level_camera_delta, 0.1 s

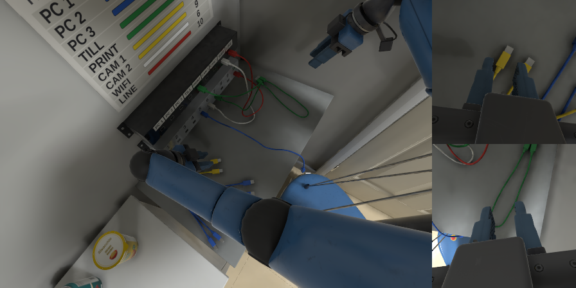R 239 448 475, -46 87 15, 29 0 96, 28. L -111 604 231, 51 80 33, 48 5 -87, 28. Base. Camera 1464, -11 90 43, 99 13 0

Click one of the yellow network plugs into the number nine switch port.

R500500500 L504512504498500497506 B500500500
